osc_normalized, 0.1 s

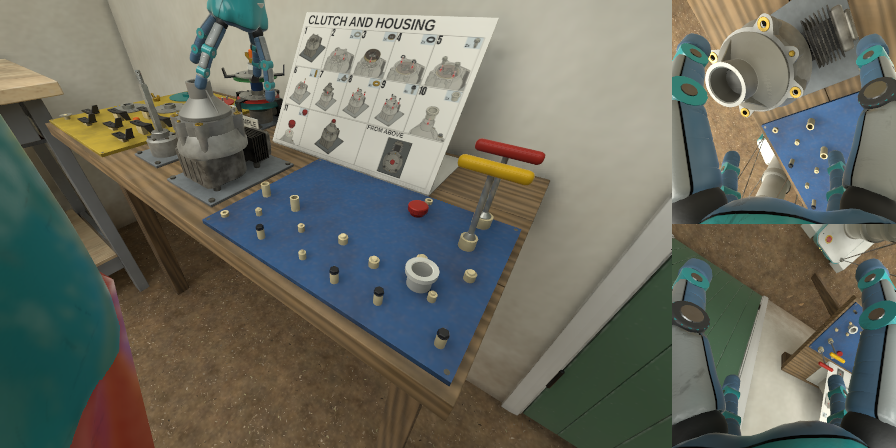R 383 -249 1301, 0 0 -100, 0 100 0, 126, tips 0 -73 123, 72 0 123, 0 72 123, -72 0 123. L 374 573 989, -20 26 -95, 89 44 -7, 126, tips 0 73 123, 73 0 123, 0 -73 123, -72 0 123. Base. Head 47 37. Camera 135 64 1090, 54 58 -61, 73 -68 0

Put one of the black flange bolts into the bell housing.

[0.000, 0.000, 0.000, 0.000, 0.000, 0.000, -1.00, 0.000, 0.000, 0.000, 0.000, 0.000, 0.000, 0.000, 0.000, 0.000, 0.000, 0.000, 0.000, 0.000, -0.002, 0.011, 0.000, 0.000, 0.000, -0.81, 0.000, -0.037, 0.000, -0.039, 0.000, -0.001, 0.000, 0.037, 0.000, 0.038, 0.000, 0.000, 0.000, 0.000, 0.000, 0.000, 0.000]
